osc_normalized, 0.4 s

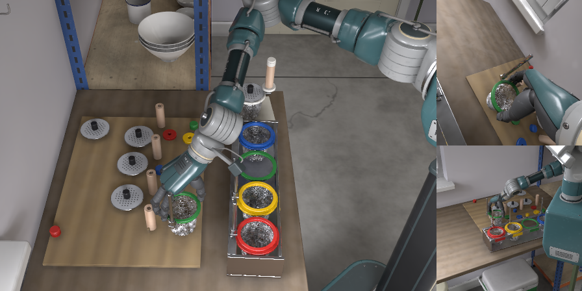R 504 -355 84, 0 -1 -100, 98 -19 0, 80, tips 15 2 125, 24 97 126, 6 97 126, -10 40 63, -21 39 57. Base. Camera 915 239 1047, -45 -52 -73, -76 65 1

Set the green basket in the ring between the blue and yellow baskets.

[0.000, 0.001, 0.194, 0.000, 0.000, 0.000, -0.36, -0.004, 0.000, -0.001, 0.000, -0.011, -0.004, -0.001, -0.008, 0.000, 0.001, 0.000, -0.028, -0.002, 0.005, -0.019, 0.000, 0.000, 0.000]
